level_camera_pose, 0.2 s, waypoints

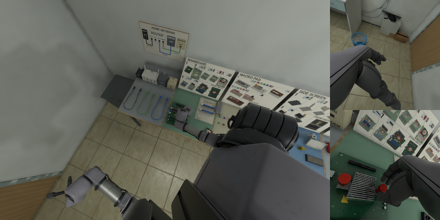R 173 918 333, 1 100 0, 64 0 77, 26, tips 15 26 124, 22 67 125, 5 68 125, -11 40 65, -27 38 59. L -513 709 -183, -70 65 30, 2 -41 91, 96, tips 15 12 123, 26 -105 124, 5 -106 125, -16 -106 122, -40 -102 103. Base. Camera 991, 0 93 36, 100 0 0
R543729333501600500564500577026t500500500i500500500m500500500r500500500l500500500 L372677204430565530502459591096t500500500i500500500m500500500r500500500l500500500 B500500500

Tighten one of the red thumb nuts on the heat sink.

R543730333500600500524500597026
